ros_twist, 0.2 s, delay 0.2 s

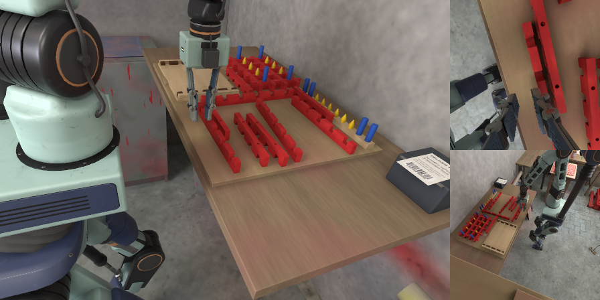R 300 144 936, 0 0 -100, 100 0 0, 24. Base. Camera 101 -431 1273, 35 73 -59, 93 -37 10

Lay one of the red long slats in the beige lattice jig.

twist: {linear: {x: 0.050, y: -0.110, z: 0.004}, angular: {x: 0.00, y: 0.00, z: 0.00}}
gripper: {position: 0.024}
cmd_vel: {linear: {x: 0.000, y: 0.000}, angular: {z: 0.00}}
